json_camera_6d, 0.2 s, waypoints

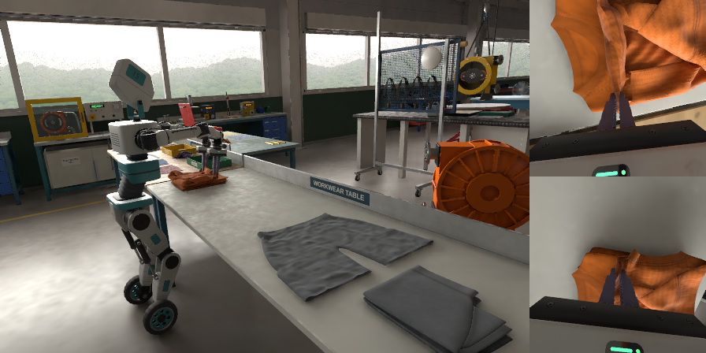R -338 -23 2299, -9 98 16, -84 1 -55, 10. L -443 -57 2464, -9 98 16, -84 1 -55, 7. Base. Camera 1417, -5 -97 -25
{"right": {"position": [-0.338, -0.023, 2.299], "rotation": [0.539, 0.184, -0.822, -0.837, 0.011, -0.546], "gripper": 0.010}, "left": {"position": [-0.443, -0.057, 2.464], "rotation": [0.537, 0.188, -0.822, -0.838, 0.013, -0.545], "gripper": 0.007}, "base": [0.000, 0.000, 0.000]}

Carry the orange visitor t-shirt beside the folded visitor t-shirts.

{"right": {"position": [-0.337, -0.021, 2.299], "rotation": [0.539, 0.184, -0.822, -0.837, 0.012, -0.546], "gripper": 0.022}, "left": {"position": [-0.443, -0.057, 2.464], "rotation": [0.539, 0.188, -0.821, -0.838, 0.013, -0.546], "gripper": 0.022}, "base": [0.000, 0.000, 0.000]}
